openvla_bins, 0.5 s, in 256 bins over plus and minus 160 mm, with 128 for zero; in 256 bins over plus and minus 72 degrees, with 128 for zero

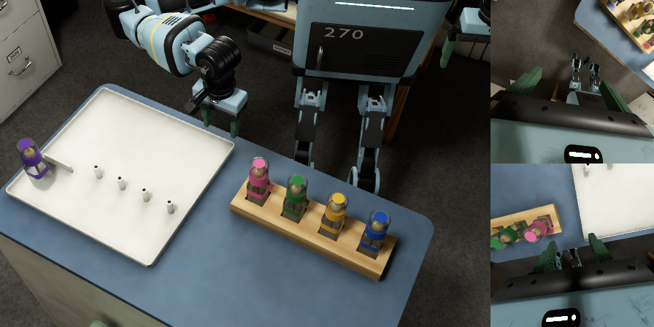R -56 -85 1300, -1 60 80, -88 -38 28, 60. L 474 -208 1175, -1 59 80, -99 -10 7, 110. Base. Camera 2019, 0 -59 -81

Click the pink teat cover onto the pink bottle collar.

126 127 128 128 128 128 139 128 128 128 128 128 128 255 128 128 128
